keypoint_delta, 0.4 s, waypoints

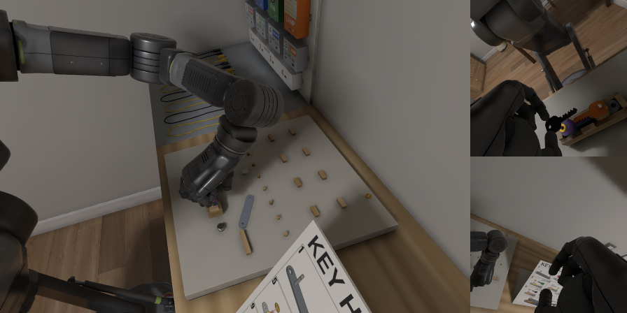R -175 -29 249, 0 100 0, 100 0 1, 11, tips 18 29 106, 17 65 108, 6 44 74, -10 40 66, -21 39 60. L -103 449 343, 1 100 0, 94 -1 33, 8, tips 17 -31 107, 18 -62 108, 7 -45 63, -10 -43 56, -22 -42 51. Base. Camera 533, -8 70 71, 99 12 0

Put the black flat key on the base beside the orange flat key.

R500500500495500500504500500t500499500i500500500m500500501r500501500l501500500 L494500500493501498500500505t500499499i501504499m500500501r499501501l501500501 B500500500
